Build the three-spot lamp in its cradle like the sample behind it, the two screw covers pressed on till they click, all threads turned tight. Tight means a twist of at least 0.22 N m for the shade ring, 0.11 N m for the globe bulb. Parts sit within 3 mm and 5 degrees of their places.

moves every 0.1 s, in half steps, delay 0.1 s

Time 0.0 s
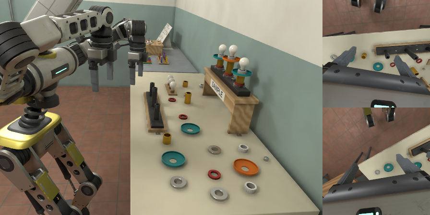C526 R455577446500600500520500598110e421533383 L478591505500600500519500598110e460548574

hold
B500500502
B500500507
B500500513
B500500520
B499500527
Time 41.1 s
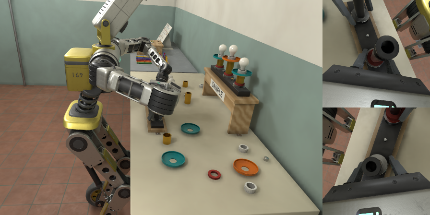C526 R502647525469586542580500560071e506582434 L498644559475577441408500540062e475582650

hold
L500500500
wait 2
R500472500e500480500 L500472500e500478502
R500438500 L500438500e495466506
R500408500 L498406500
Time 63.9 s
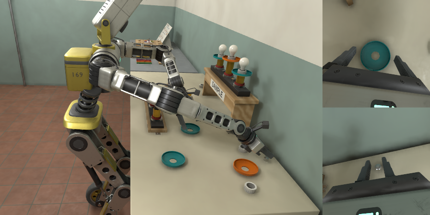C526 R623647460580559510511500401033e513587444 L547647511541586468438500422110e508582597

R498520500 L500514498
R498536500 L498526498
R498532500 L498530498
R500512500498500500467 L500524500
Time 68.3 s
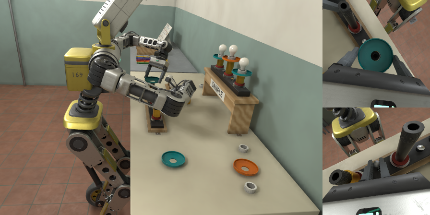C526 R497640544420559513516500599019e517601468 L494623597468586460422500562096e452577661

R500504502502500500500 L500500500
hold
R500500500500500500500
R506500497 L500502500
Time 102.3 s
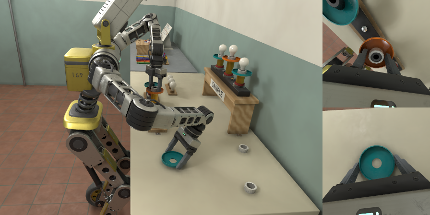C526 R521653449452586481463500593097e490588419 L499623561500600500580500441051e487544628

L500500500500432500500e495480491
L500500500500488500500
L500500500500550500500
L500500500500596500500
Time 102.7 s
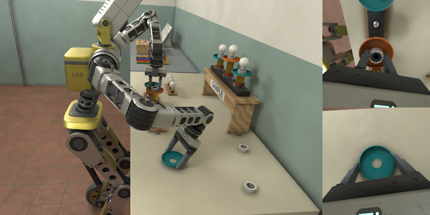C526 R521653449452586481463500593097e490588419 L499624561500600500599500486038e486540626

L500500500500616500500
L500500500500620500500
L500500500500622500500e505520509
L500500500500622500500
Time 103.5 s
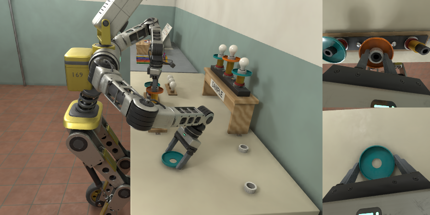C526 R521653449452586481463500593097e490588419 L499624561500600500476500403038e489550630

L500500502500622500500
L500500504500620500500e502514504
L500500504500620500500
L500500504500622500500
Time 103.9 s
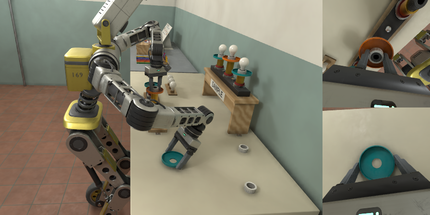C526 R521653449452586481463500593097e490588419 L499624561500600500409500458038e490554631

L500500504500622500500
L500500504500620500500e502514504
L502500504500620500500
L502500504500622500500
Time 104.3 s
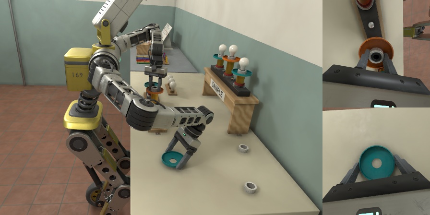C526 R521653449452586481463500593097e490588419 L499624561500600500411500545038e491558632

L502500504500622498500e502514500
L502500502500620498500
L502500502500620500500
L502500502500620500500e502512500
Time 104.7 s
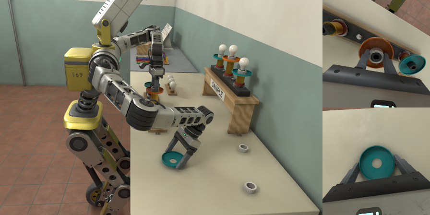C526 R521653449452586481463500593097e490588419 L499624561500600500479500598038e492561632

L502500502500622498500
L502500502500622500500e500506504
L502500502500620500500
L502500500500612500500
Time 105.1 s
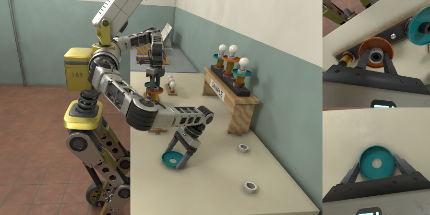C526 R521653449452586481463500593097e490588419 L499624561500600500564500577038e492564633

L502500500500572500500
L502500500500528500500
hold
hold
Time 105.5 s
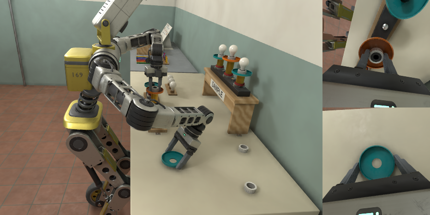C526 R521653449452586481463500593097e490588419 L499624561500600500594500533038e492566633

L500500500500496500513
L500500500500484500500
L500500500500444500500
L500500500500404500500e498486500
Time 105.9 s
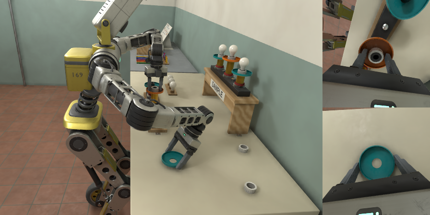C526 R521653449452586481463500593097e490588419 L499624561500600500593500537051e492566633

L500500500500384500500
L500500500500380500500
L500500500500380500500e496484502
L500500500500378500500
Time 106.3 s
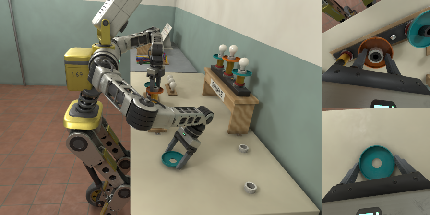C526 R521653449452586481463500593097e490588419 L499624561500600500539500592051e492563633

L500500500500378500500
L500500500500380500500
L500500500500380500500e496482498
L500500500500378500500
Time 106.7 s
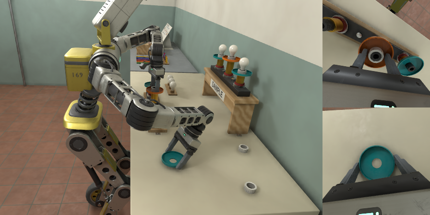C526 R521653449452586481463500593097e490588419 L499624561500600500453500588051e491561632

L500500500500378500500
L500500500500380500500e496484498
L500500500500380498500
L500500500500380498500
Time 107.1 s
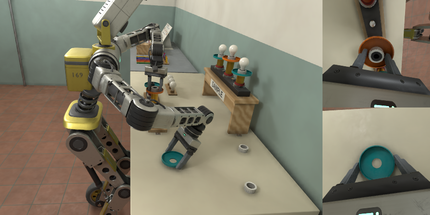C526 R521653449452586481463500593097e490588419 L499624561500600500402500518051e491557632

L500500500500380500500e496482496
L500500500500378500500
L500498498500378500500
L498500500500380500500e494480495
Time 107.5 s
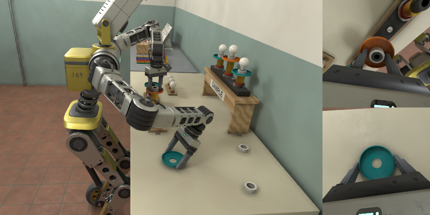C526 R521653449452586481463500593097e490588419 L499624561500600500424500435051e490553631

L500500500500380500500
L500500500500380500500
L500500500500378500500
L500500500500378500500e493474491
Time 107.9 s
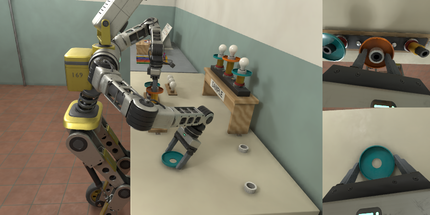C526 R521653449452586481463500593097e490588419 L499624561500600500503500400051e489549630

L500500500500380500500
L500500500500380500500
L500500500500380500500
L500500500500388500474e493474487
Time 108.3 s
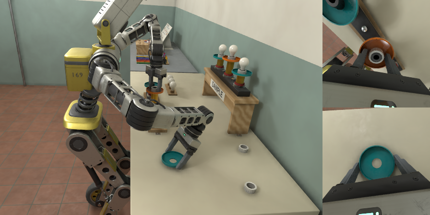C526 R521653449452586481463500593097e490588419 L499624561500600500580500440051e487545628

L500500500500430500500
L500500500500486500500
L500500500500550500500
L500500500500598500500
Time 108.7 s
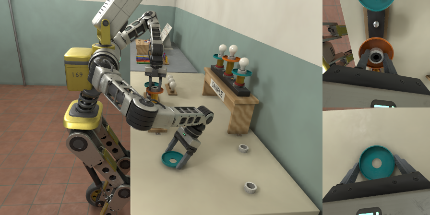C526 R521653449452586481463500593097e490588419 L499624561500600500599500487038e486541627

L500500500500618500500
L500500500500620500500
L500500500500620500500e505518507
L498500500500620500500
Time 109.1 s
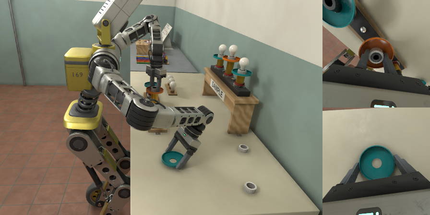C526 R521653449452586481463500593097e490588419 L499624561500600500560500420038e488547629

L498500502500622500500
L498500502500622500500
L498500502500622500500e504518504
L498500502500620500500
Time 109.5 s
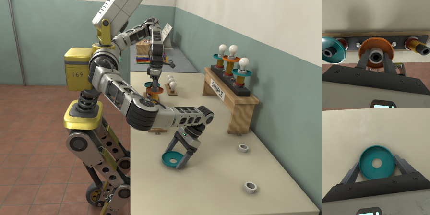C526 R521653449452586481463500593097e490588419 L499624561500600500475500403038e490551630

L498500502500620500500
L500500504500622500500e501516506
L500500504500622500500
L500500504500620500500
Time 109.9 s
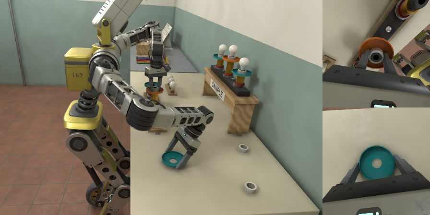C526 R521653449452586481463500593097e490588419 L499624561500600500405500469038e491556631

L500500504500620500500e502514504
L500500504500622500500
L502500504500622498500
L502500504500620498500e502514502
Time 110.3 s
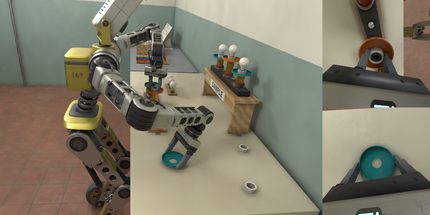C526 R521653449452586481463500593097e490588419 L499624561500600500411500545038e491558632

L502500504500620498500
L502500504500620498500
L502500502500622500500e502510502
L502500502500622500500
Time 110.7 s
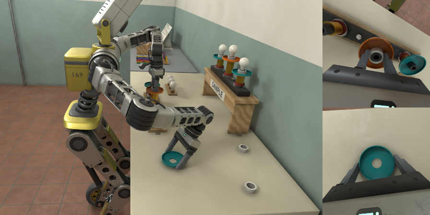C526 R521653449452586481463500593097e490588419 L499624561500600500490500600038e492562632

L502500502500620500500
L502500502500620500500e500508504
L502500500500622500500
L502500500500614500500
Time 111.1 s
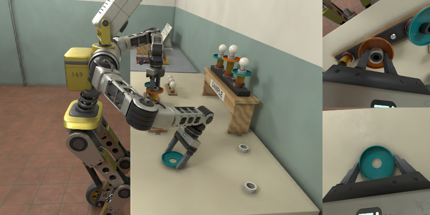C526 R521653449452586481463500593097e490588419 L499624561500600500563500577038e492564633

L502500500500572500500
hold
hold
hold
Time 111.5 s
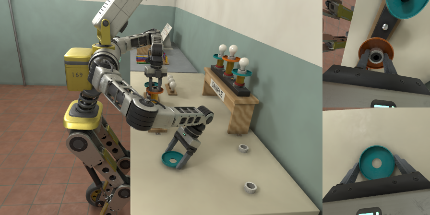C526 R521653449452586481463500593097e490588419 L499624561500600500594500533038e492566633

L500500500500498500513
L500500500500486500500
L500500500500448500500
L500500500500408500500e498486498
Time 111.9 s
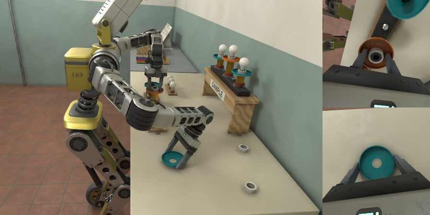C526 R521653449452586481463500593097e490588419 L499624561500600500593500537051e492566633

L500500500500386500500
L500500500500382500500
L500500500498384500500e496488500
L500500500500384500500
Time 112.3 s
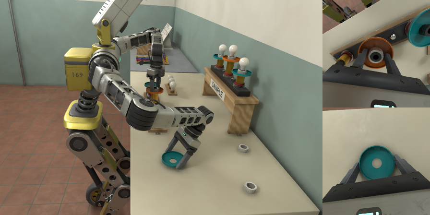C526 R521653449452586481463500593097e490588419 L499624561500600500531500595051e492563633

L500500500500382500500
L500500500500382500500e496484502
L500500500500382500500
L500500500500384500500
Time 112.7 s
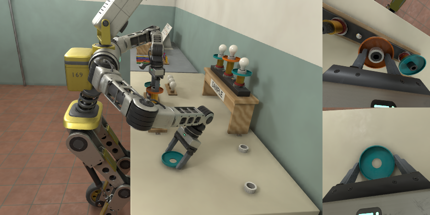C526 R521653449452586481463500593097e490588419 L499625561500600500457500590051e492561632

L500500500500384500500
L500500500500392500474e496484498
L500500500500434500500
L500500500500486500500
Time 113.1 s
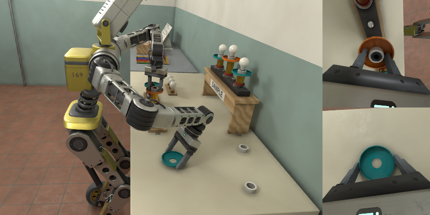C526 R521653449452586481463500593097e490588419 L499625561500600500404500528045e491558632

L500500500500548500500
L500500500500596500500
L500500500500618500500e504514502
L500500500500620500500
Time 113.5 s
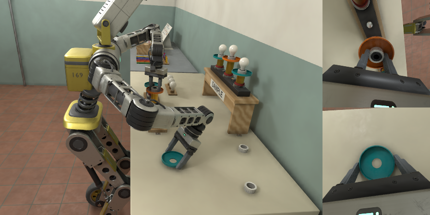C526 R521653449452586481463500593097e490588419 L499625561500600500415500552039e491559632

L498500500500620500500
L498500500500620500500e502512502
L498500502500622500500
L498500502500622500500
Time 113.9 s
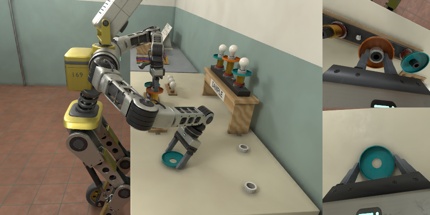C526 R521653449452586481463500593097e490588419 L499625561500600500487500599039e492562632

L498500502500620500500e500508504
L498500502500612502500
L500500502502574500500
L500500504500530500500
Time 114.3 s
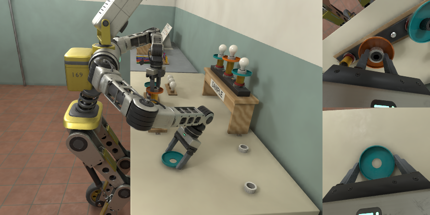C526 R521653449452586481463500593097e490588419 L499625561500600500571500570038e492565633

hold
hold
L500500502502502500515
hold
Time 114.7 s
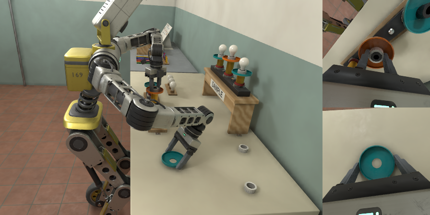C526 R521653449452586481463500593097e490588419 L499625561500600499575500566038e492565633

L500500502
hold
hold
hold
R500478504500504500500 L500492500500480500500
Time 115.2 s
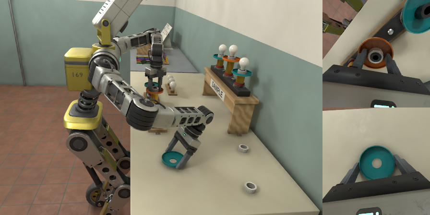C526 R521653449452586481463500593097e490588419 L499625561500600500575500566053e492565633

R497454516500510500500 L500484500500456500500
R488440547500526500500 L500476500500438500500
R477438576500544500500 L502472502500430500500e492474503
R473442600500558500500 L505466516500438500500e481472514
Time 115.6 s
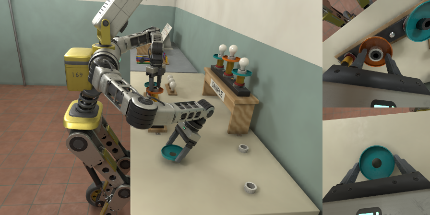C526 R520646453450586486472500596097e490586418 L499622561500600500554500584053e492563633

R470448612500566500500 L511464535500448500500
R471452618500568500500e506488503 L524478568500438500500
R473454618502570500500e508486505 L533496599500422500503
R473456618502570502500e508488505 L538512618500412500500
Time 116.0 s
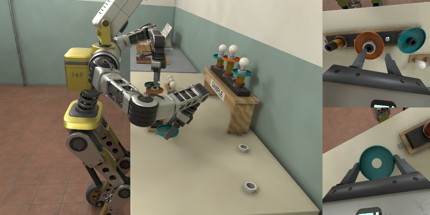C526 R514634476450586509518500598097e491584419 L502615569500600500511500599053e485559639

R473456618502570502500 L539518620500408500500
R475458620502570500500 L539520620500406500500
R475464620502570500500 L539522622500406500500
R476474614502570500500 L539522622502406500500
